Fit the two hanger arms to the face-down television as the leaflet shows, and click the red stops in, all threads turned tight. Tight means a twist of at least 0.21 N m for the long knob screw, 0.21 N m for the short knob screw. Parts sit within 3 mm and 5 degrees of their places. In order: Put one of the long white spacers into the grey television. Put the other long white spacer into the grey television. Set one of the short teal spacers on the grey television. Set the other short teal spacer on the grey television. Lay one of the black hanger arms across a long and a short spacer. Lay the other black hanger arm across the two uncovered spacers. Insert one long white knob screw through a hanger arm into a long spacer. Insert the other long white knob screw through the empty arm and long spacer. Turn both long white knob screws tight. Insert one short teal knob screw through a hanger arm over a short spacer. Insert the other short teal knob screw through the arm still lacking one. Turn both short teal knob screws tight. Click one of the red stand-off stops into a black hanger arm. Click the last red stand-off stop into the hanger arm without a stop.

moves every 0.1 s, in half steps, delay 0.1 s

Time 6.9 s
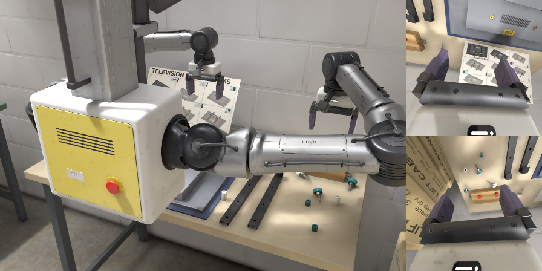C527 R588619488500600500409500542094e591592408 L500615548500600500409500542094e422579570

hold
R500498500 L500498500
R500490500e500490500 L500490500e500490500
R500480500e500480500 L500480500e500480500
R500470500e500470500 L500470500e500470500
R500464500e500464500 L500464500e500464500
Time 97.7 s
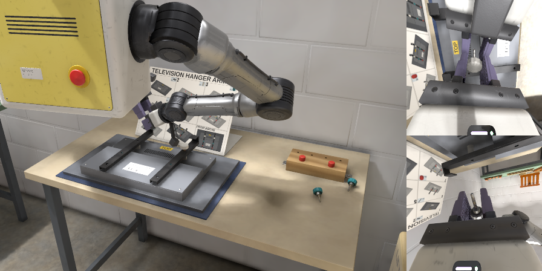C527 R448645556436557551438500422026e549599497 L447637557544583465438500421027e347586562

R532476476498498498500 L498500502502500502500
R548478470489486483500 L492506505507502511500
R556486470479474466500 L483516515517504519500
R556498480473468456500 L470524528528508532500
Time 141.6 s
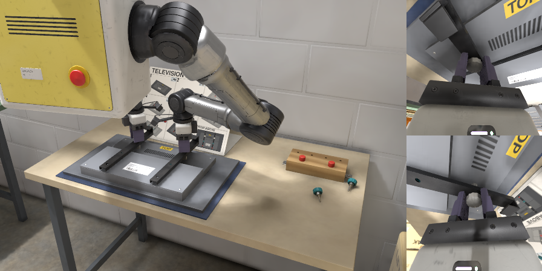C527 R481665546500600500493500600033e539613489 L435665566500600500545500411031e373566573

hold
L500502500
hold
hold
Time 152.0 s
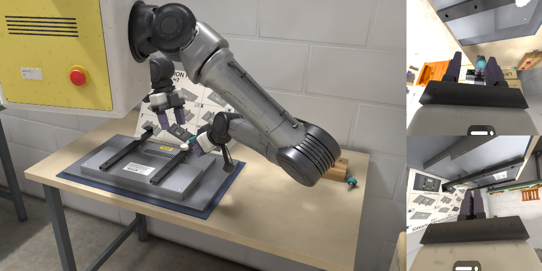C527 R489646512445569547435500424004e551601419 L477631518526593474571500571048e398564569

R476492504504494504500 L515498487498482496500
L504500496
L500500500500500500500
hold
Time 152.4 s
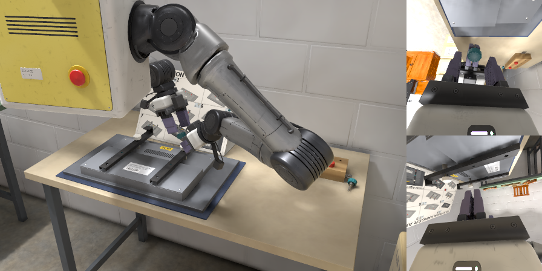C527 R484645512442567547438501421004e551602420 L480631516531592476562500579048e399566569

hold
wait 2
R502500498
hold
R500500500
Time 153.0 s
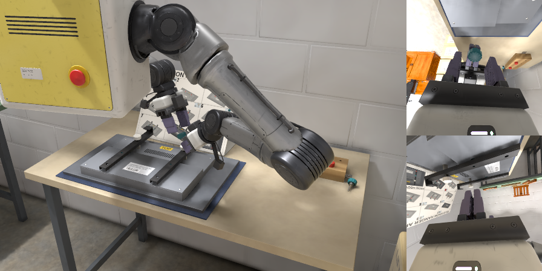C527 R484645512442567547438501422004e551602420 L480631516531592476562500579048e399565569

hold
hold
L506516496
L511532493
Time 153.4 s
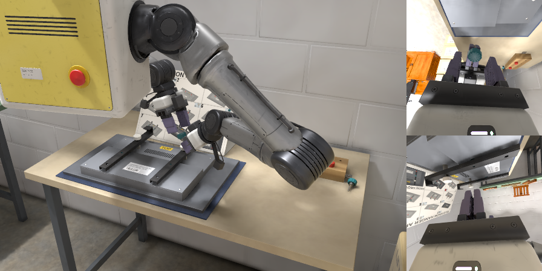C527 R484645512442567547438501422004e551602420 L480632515531592476562500579048e399566568

L511534491
L508526495
L504514498
hold
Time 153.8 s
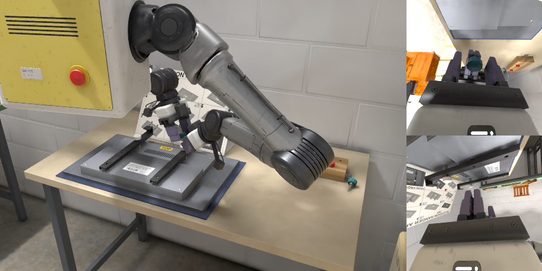C527 R484645512442567547438501422004e551602420 L482638514531592476562500579048e401571566

hold
L500500500500500500460
L500500500500500500460
L500500500500500500460
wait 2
L500500500500500500460
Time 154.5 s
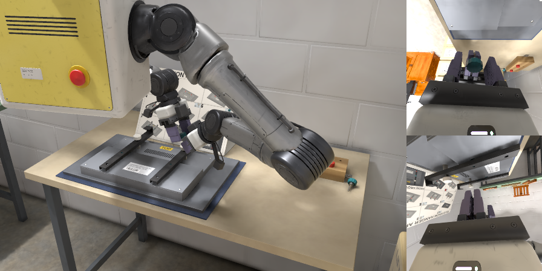C527 R484645512442567547438501422004e551602420 L482638514531592476562500579041e401571566

L500500500500500500467
hold
hold
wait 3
R500500500500500502522
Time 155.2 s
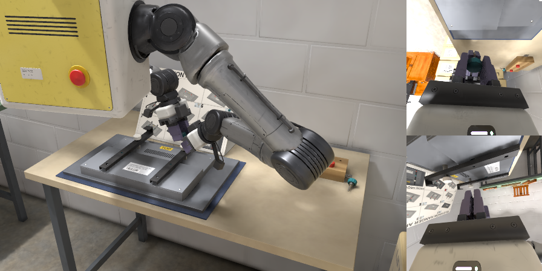C527 R484645512442567546438501421004e551602420 L482638514531592476562500579027e401571566

hold
R502500500500500500500
hold
R500500500
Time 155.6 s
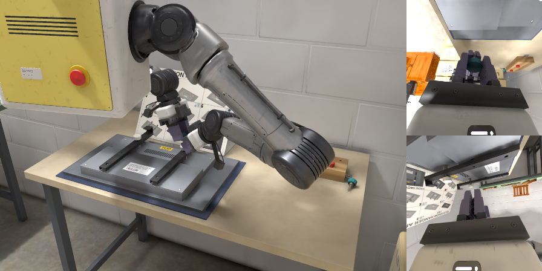C527 R484645512441567546438500421015e551602420 L482638514531592476562500579027e402571566

hold
hold
hold
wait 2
R513486489
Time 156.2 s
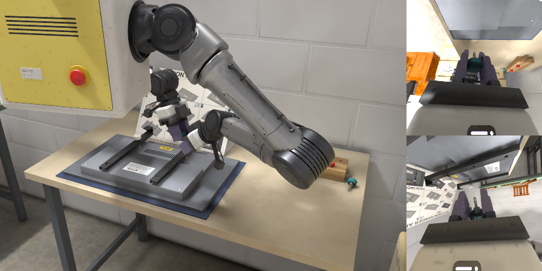C527 R484645512441566546438500421026e551602420 L482638514531592476562500579027e401571566

R532472480500502500500e529452482
R562470479496510496500e538432475 L498506504504500504500
R586478483493520491500e538420473 L489512509507500511500
R597494491489526489500e526432474 L481520515513500515500
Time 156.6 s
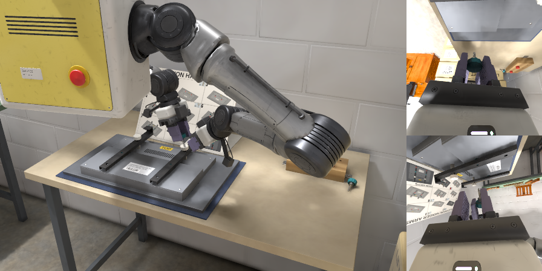C527 R497639508447570549432500427026e559588415 L481639515527594478562500579027e402570566

R598506500487530487500 L475528518516500521500
R598512504487534487500 L470534522518500523500
R598516504485534489500 L470534522518500523500
R598516504485534491500 L470538522518500523500
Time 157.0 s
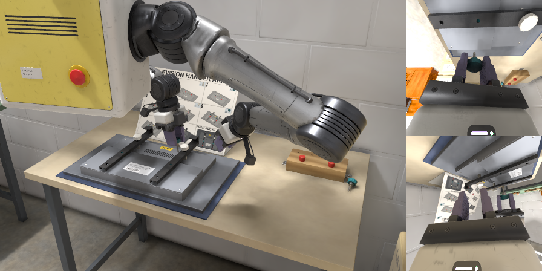C527 R516641508464578552418500442026e560581411 L476645519514598489562500578027e406568566

R598514504485534491500 L474542520516500523500
R596514501483532491500 L483540513511500515500
R598514502483532491500 L494534506506500506500
R598514502483534493500 L498520502
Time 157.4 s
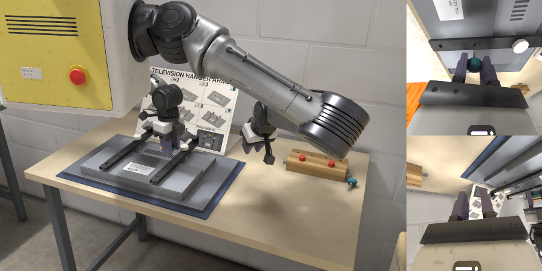C527 R540644508483587547406500467026e561578410 L471655523500600500562500579027e410570563

R596514501482534495500
R596512501482532495500 L500500500
R594512501482532497500
R594512499482534499500
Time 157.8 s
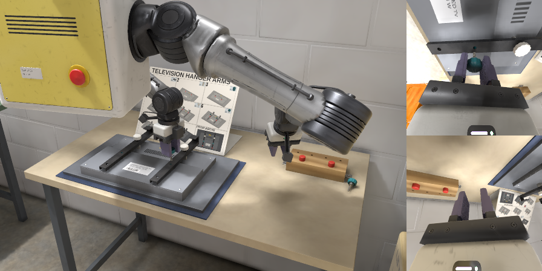C527 R561647508497593537400500492026e563577414 L471655523500600500562500578027e411571562

R594512499482534499500 L500500500
R594512501482532501500
R592512501482532501500
R594512499482532503500
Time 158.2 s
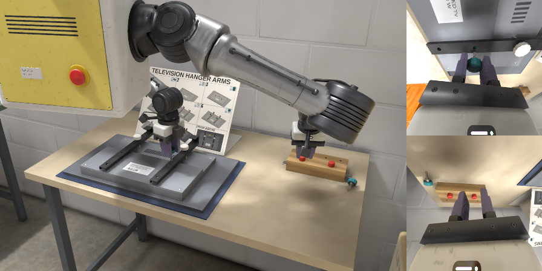C527 R582650508504597524402500517026e567575422 L471655523500600500562500579027e411571562

R592512499482532503500
R592512499482532505500
R592514499482532505500
R590526499483532507500
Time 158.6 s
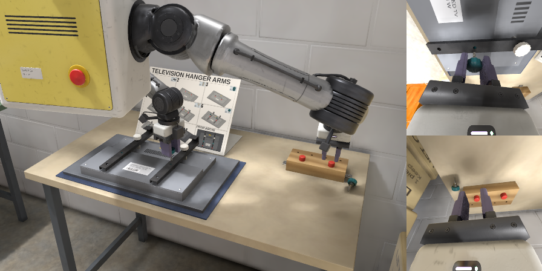C527 R603653507504600509409500541026e570578433 L471655522500600500562500578027e411571562

R584542498485530507500
R560568501490522505500
R532586502494514504500
R510578501
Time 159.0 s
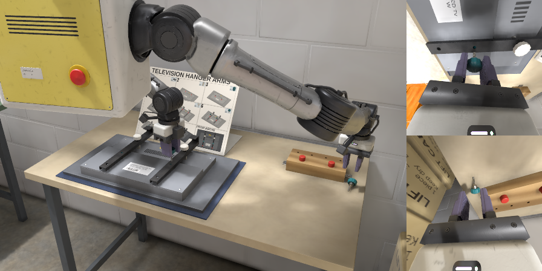C527 R617666507499600501417499556026e567591449 L471655523500600500562500578027e411571562

R502556500498500498500
R500530500
hold
hold
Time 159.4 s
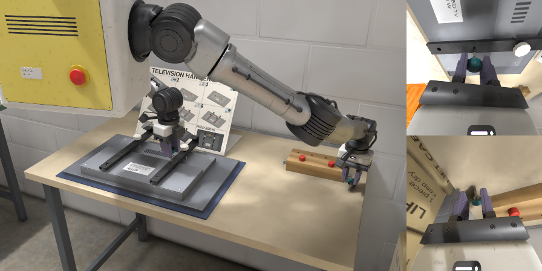C527 R617674507500600500418500557026e564595454 L471655523500600500562500578027e411571562

hold
L500502502
L498506502
L496510504
L496510504
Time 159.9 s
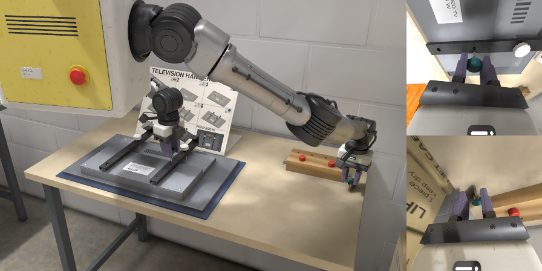C527 R617674507500600500417500556026e564595454 L471656523500600500562500578027e410572562

L498510502
L500512500e504502498
L500512498
L500510498
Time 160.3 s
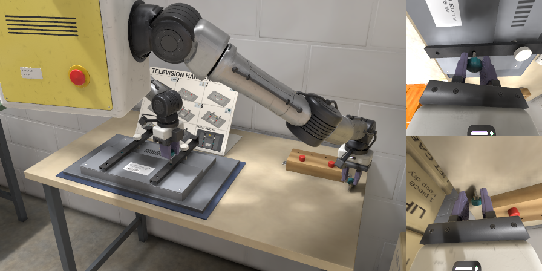C527 R617674507500600500417500556026e564595453 L470659523500600500562500579027e410573562

L500510500
L500512500
L500512500
L500510500
